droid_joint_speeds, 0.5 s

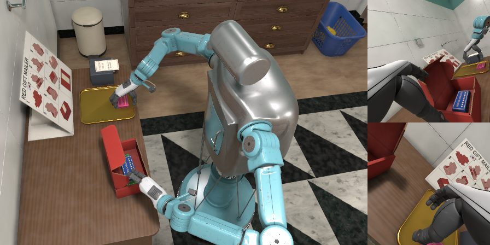R joints 53 57 -51 129 38 -82 57, 480 -231 97, 2 0 -100, 100 6 2, 62, tips 15 8 125, 21 85 125, 4 85 125. L joints 33 79 -37 120 133 -23 -44, 459 210 171, 16 -61 -78, -65 53 -54, 96, tips 15 12 123, 22 -106 124, 4 -106 125. Torso joints 261. Base. Camera 534 763 1234, -20 -59 -78, -97 22 8

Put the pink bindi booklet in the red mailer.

[-0.35, 0.50, 0.12, -0.23, 0.10, 0.67, -0.14, 0.35, 0.000, 0.000, 0.000, 0.000, 0.000, 0.000, 0.000, 0.000, 0.000, 0.00, 0.00, 0.00, 0.00, 0.00, 0.00, 0.00, 0.00, 0.000, 0.000, 0.000, 0.000, 0.000, 0.000, 0.000, 0.000, 0.000, 0.000, 0.000, 0.000, 0.000]
